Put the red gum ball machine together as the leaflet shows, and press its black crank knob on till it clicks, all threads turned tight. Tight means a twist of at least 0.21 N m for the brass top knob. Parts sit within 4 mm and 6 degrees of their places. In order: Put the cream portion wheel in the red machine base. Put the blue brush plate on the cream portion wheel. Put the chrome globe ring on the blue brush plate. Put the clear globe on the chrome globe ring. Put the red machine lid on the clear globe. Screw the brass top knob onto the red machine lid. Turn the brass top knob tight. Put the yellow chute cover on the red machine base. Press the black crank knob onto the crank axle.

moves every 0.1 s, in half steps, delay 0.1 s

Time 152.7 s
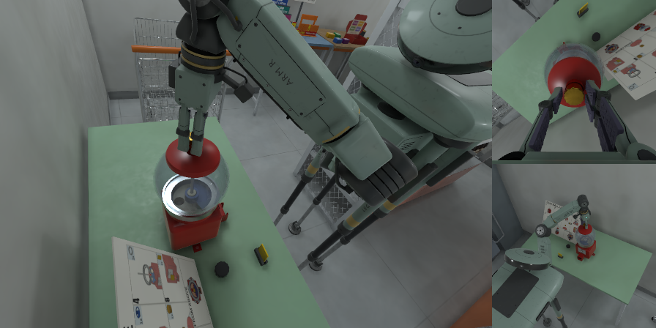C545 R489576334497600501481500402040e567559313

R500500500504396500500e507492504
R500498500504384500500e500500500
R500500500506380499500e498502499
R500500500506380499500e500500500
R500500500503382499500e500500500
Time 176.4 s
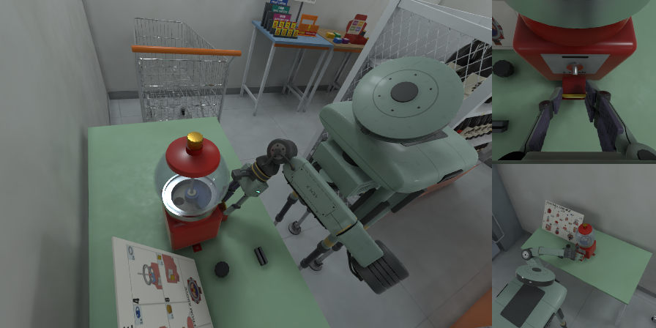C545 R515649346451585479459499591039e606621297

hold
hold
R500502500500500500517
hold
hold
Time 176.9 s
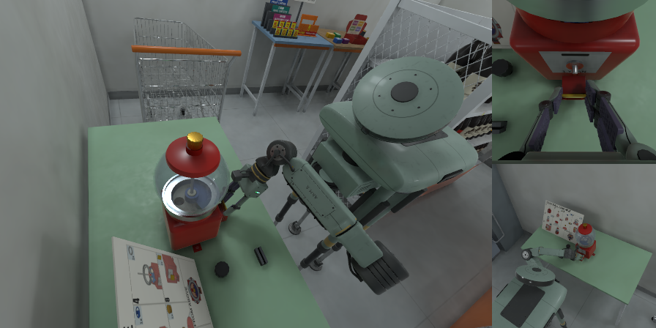C545 R515650346451584479459499591041e606621296

hold
hold
hold
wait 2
R511476505500500500506
R521452508
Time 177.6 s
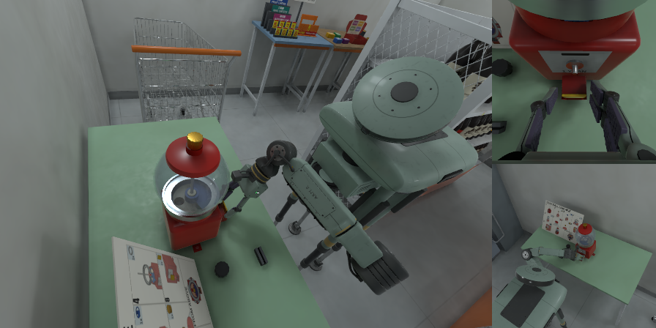C545 R515651346451584479459499591056e606621296

R527438510
R527440506499500502500
R525454490498500503500
R524472470498500506500
R525494442497498508500e545550481
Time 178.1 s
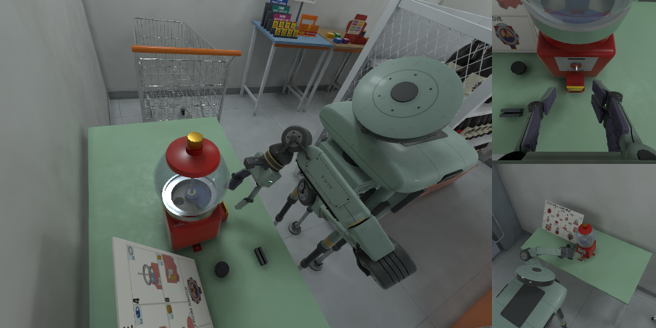C545 R521637347449583478459499591062e610618298

R526510419494498510500
R524518404492498512500
R522520395492498512500
R511520393492498512500
R497522396491496513500
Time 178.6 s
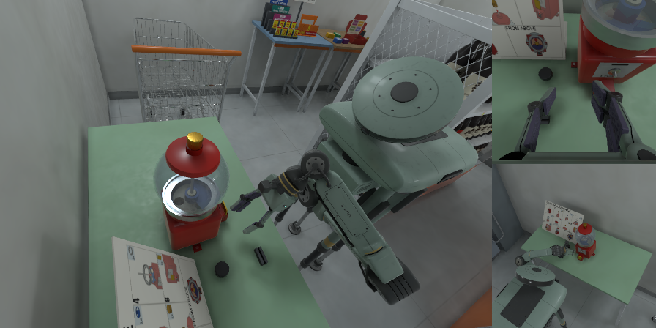C545 R527639326442577474458499591062e625636294

R483526408492496512500
R474532429494498510500
R475532458496498507500
R480530475
R488516492
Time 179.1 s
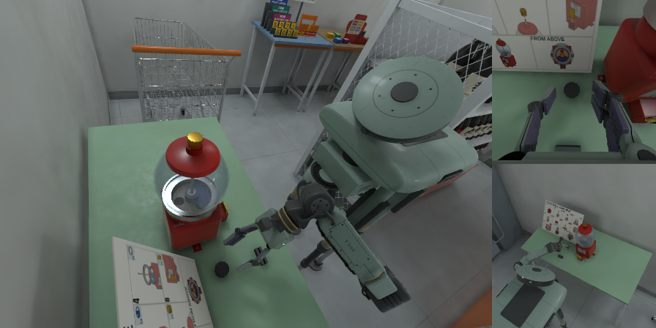C545 R524646306436570469456499590062e632652293

R496506500
hold
hold
hold
R493516496500500500494
R487532491
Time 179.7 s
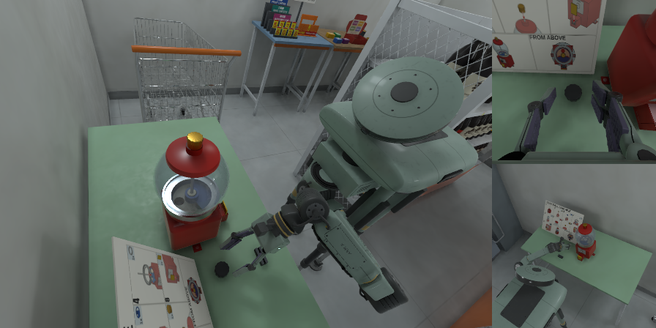C545 R523648304436570469456499590062e632654293

R480542490499500502500
R480542490
R484534492
R487526494
hold
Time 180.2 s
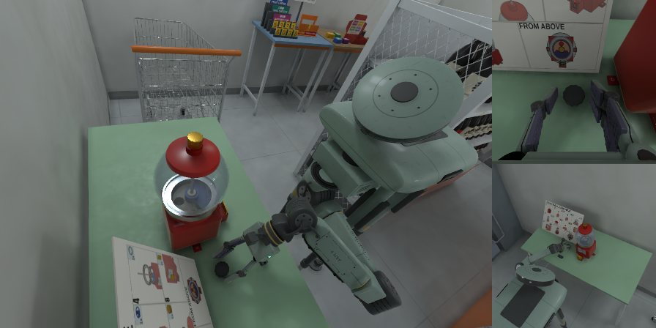C545 R518657302435569468456500590056e631660292

hold
hold
hold
R500502500498500499474
hold
hold
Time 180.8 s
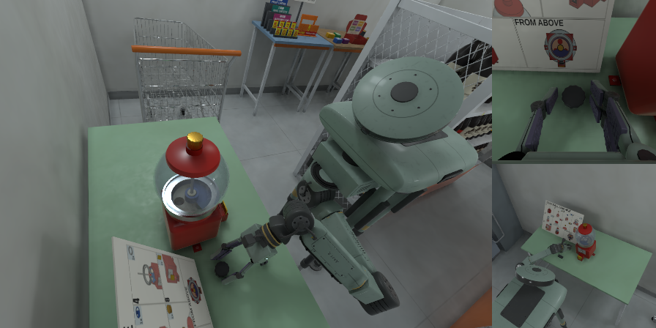C545 R517659302435569468456500590055e631661292

hold
hold
hold
hold
hold
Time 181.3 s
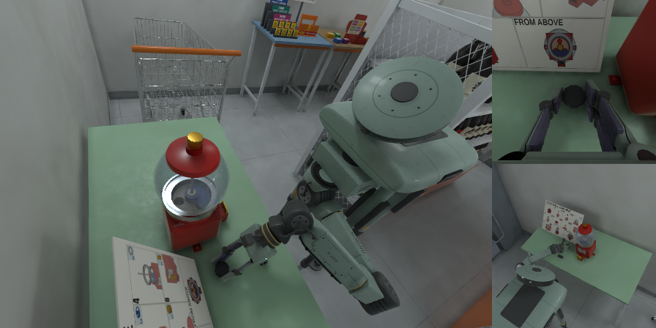C545 R517659302435569468456501590038e631660292

hold
hold
R500480500497504498500
R502464501490512494500
R505460508480522490500
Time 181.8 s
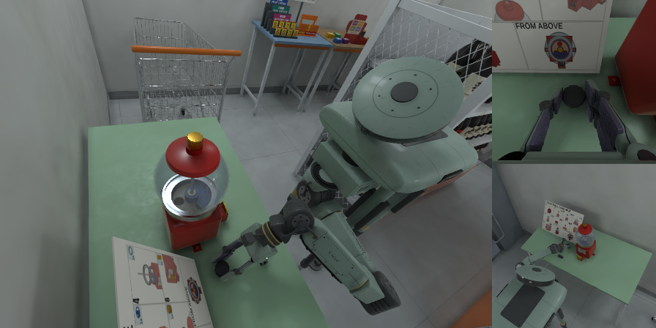C545 R518657302435569468458503591038e630659292

R508466514472532484500
R511470519469536482500e499472502
R514474523467538481500e499476502
R514480526467538481500e502480501
R514482530467538481500
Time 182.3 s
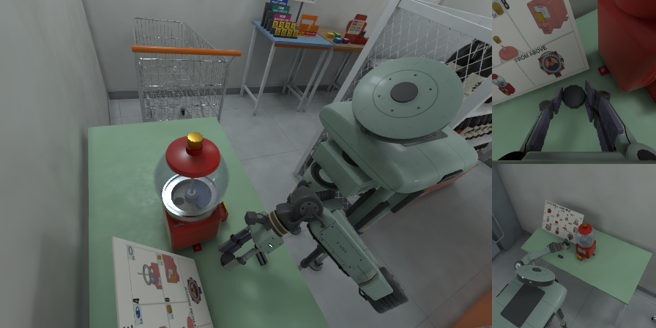C545 R520649306436570469488531594038e630652292

R514486530469538482500
R512488529469538482500
R512488529469538482500
R511488531467540481500
R510490533469540482500
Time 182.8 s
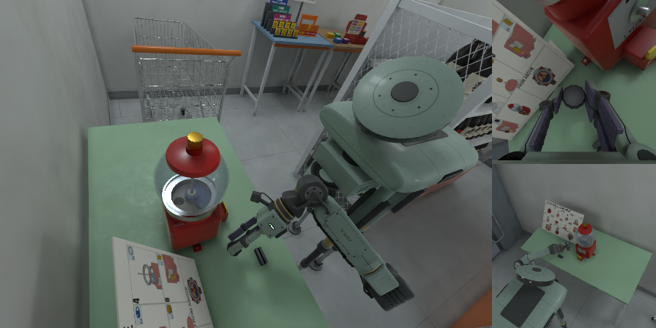C545 R524645314437572470525556579038e630646293

R508490531469538482500
R508492531469538482500
R507492530467538484500
R506494532467540484500
R503494533467540484500
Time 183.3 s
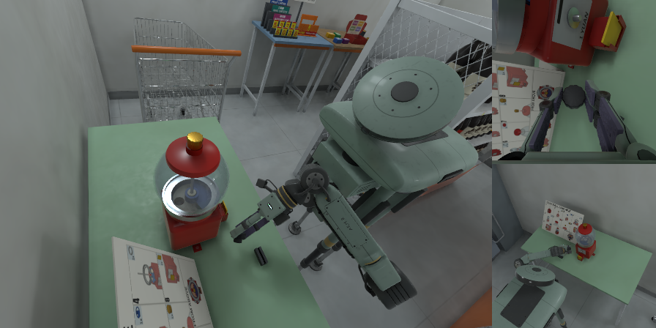C545 R526643322438572470557568546038e628642293

R502494530470538483500
R502494530469538485500
R501494532467540484500
R498496532467540484500
R497498531467540484500
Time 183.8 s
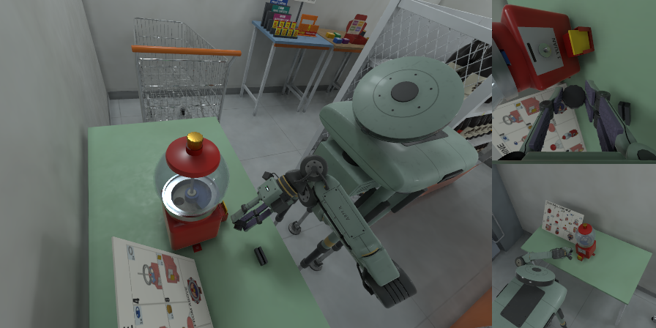C545 R526641330438573471576565502038e624638293

R497498531466540486500
R495498530468540487500
R493498529469540485500
R491500530467538484500
R491502530466538486500
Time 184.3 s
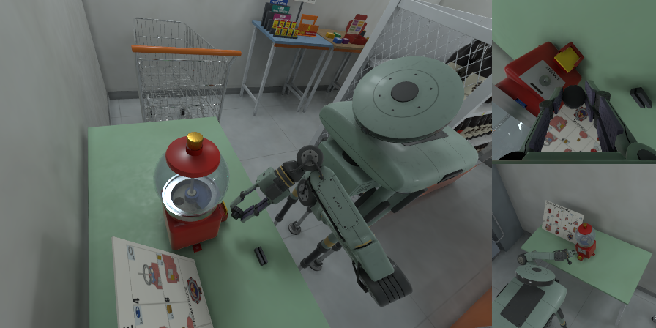C545 R525641338438573472576549458038e617634293

R489504529466540486500
R488504526468540487500
R484504525468538487500
R483504523467538488500
R482504517470536488500
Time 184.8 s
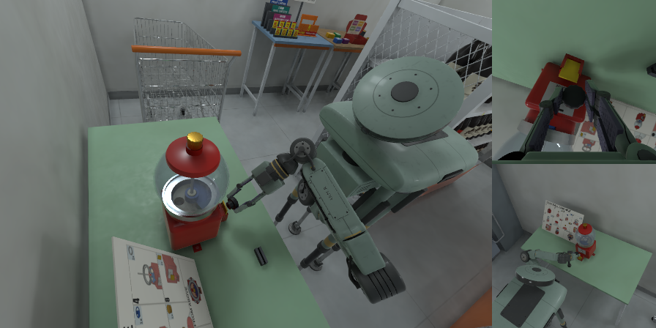C545 R522642345437573472559522423038e610629293

R481504511473530490500
R482502505481522493500
R486502500487516494500
hold
R498500499498502499500
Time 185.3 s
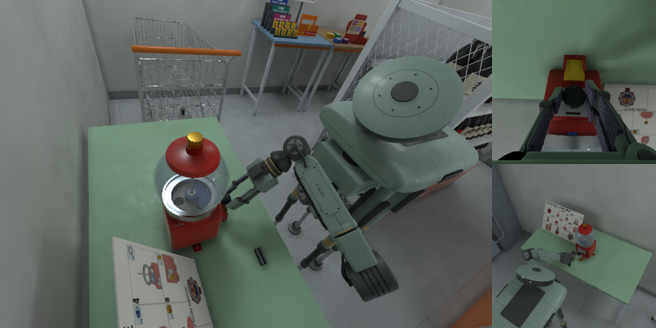C545 R517642347437572473542502409038e604628293

hold
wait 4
R498500499
R497502498
R494502498e492506497
R494502498500502500500
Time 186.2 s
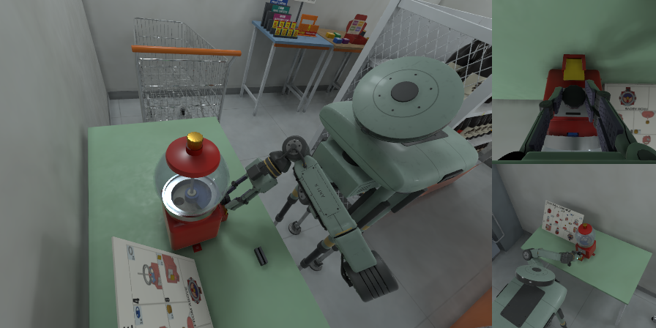C545 R517643347437572472542502409038e604628293

R492500497
R493500496
R492498497
R492500497
R492500497
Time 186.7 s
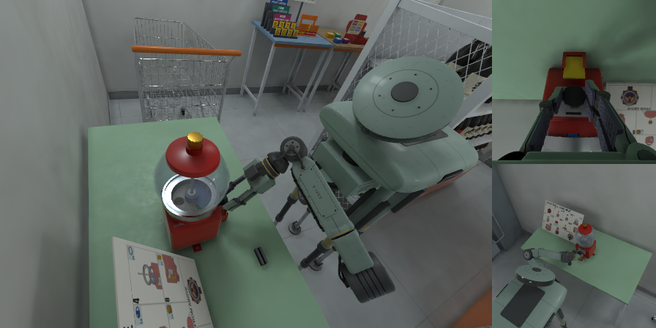C545 R515642346437572473541502409038e603629293

R492500497
R494500498
hold
hold
R497500498
R493500496
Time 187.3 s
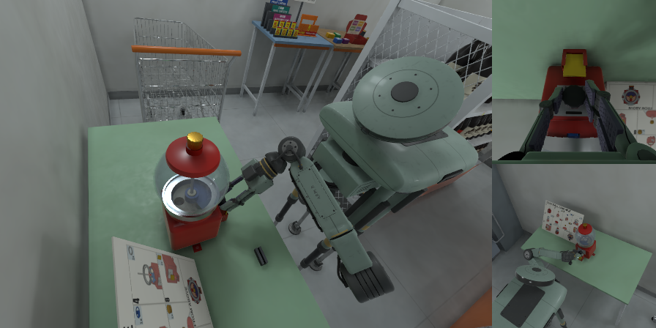C545 R514642346437572473541502409038e602629293

R490500496
R489502495
R485502493499500502500
R484502492
R482502491
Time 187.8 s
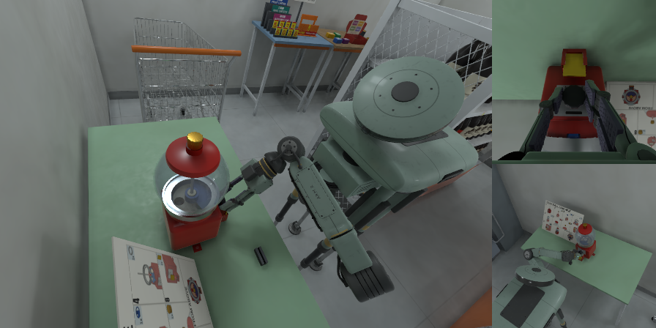C545 R513642345437573473541501409038e601629293

hold
R484502492
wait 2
R489502495
R492502497
R498500499
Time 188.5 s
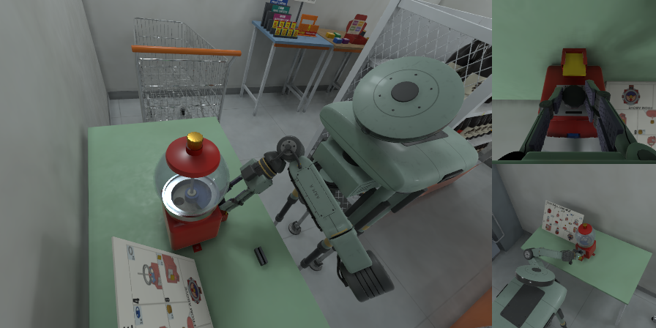C545 R513642345437573473541501409038e601628293

R502500501
R503500502
hold
hold
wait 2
R502500501500500500516
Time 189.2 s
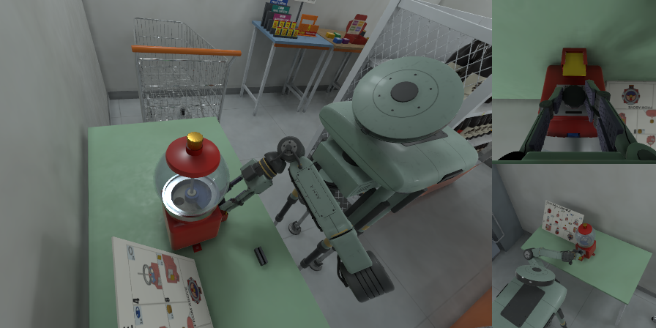C545 R513642345437572472541501409038e602629293

R500500500
hold
hold
hold
hold
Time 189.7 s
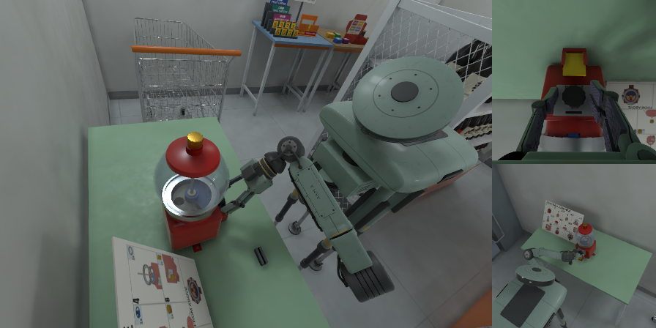C545 R513642345437572472541501409054e602629293

R515482507
R532462513
R548444521
R556438524
R556438524
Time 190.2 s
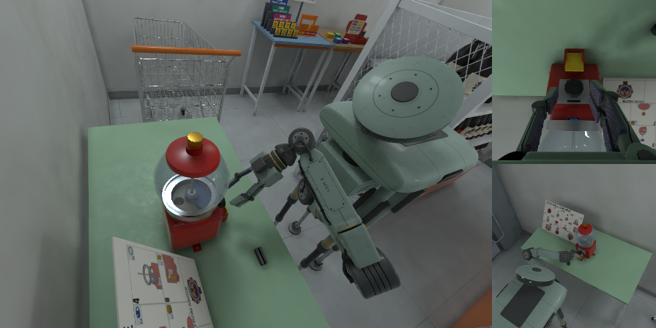C545 R520634348436572472541501409054e603625294

R549444520
R536458514e525470516
R524472511e539470518
R513486506e530480512
Re513492506
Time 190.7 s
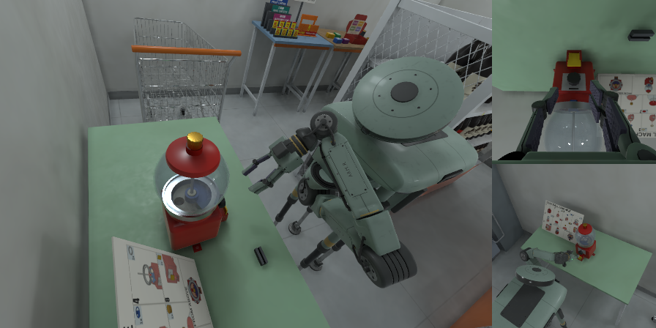C545 R530623353436572472541501409054e610617299

hold
hold
hold
hold
hold
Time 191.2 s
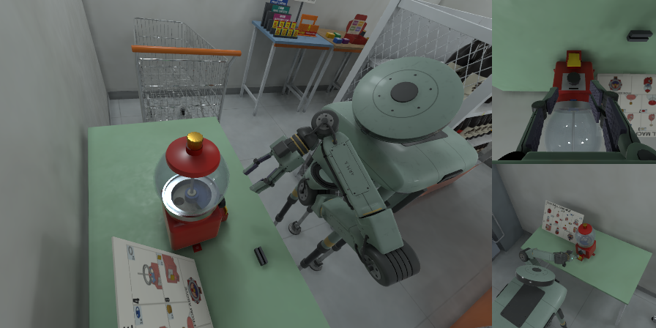C545 R531622353437572472541501409054e611616299

hold
hold
hold
hold
hold
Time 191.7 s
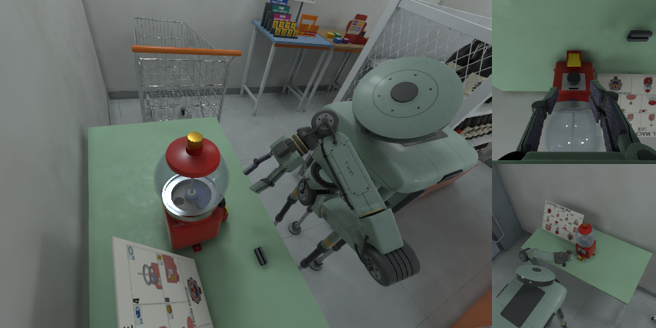C545 R531622353437572472541501409054e611616299

done
